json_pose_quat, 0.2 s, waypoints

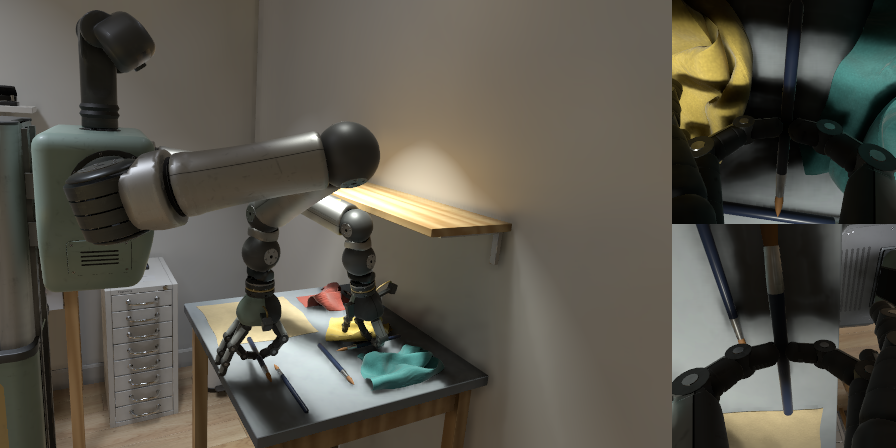R 338 -104 50, 0 0 -100, -100 2 0, 4, tips 0 -13 129, 23 77 145, 0 9 130, -23 77 145. L 639 -63 22, 27 6 -96, 10 -99 -4, 4, tips 0 13 129, 23 -87 141, 0 -8 131, -23 -91 138. Base. Camera 72 -996 560, 42 88 -22, 91 -42 7
{"right": {"position": [0.338, -0.104, 0.050], "rotation": [0.000, -0.699, 0.716, -0.001], "gripper": 0.004, "thumb": [0.000, -0.013, 0.129], "index": [0.023, 0.077, 0.145], "middle": [0.000, 0.009, 0.130], "ring": [-0.023, 0.077, 0.145]}, "left": {"position": [0.639, -0.063, 0.022], "rotation": [0.025, -0.989, -0.048, -0.140], "gripper": 0.004, "thumb": [0.000, 0.013, 0.129], "index": [0.023, -0.087, 0.141], "middle": [0.000, -0.008, 0.131], "ring": [-0.023, -0.091, 0.138]}, "base": [0.000, 0.000, 0.000]}

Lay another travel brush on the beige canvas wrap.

{"right": {"gripper": 0.000, "thumb": [0.000, -0.010, 0.127], "index": [0.023, 0.078, 0.145], "middle": [0.000, 0.002, 0.125], "ring": [-0.023, 0.078, 0.145]}, "left": {"position": [0.631, -0.063, 0.029], "rotation": [0.025, -0.989, -0.048, -0.139], "gripper": 0.000, "thumb": [0.000, 0.010, 0.127], "index": [0.023, -0.089, 0.139], "middle": [0.000, -0.005, 0.129]}}
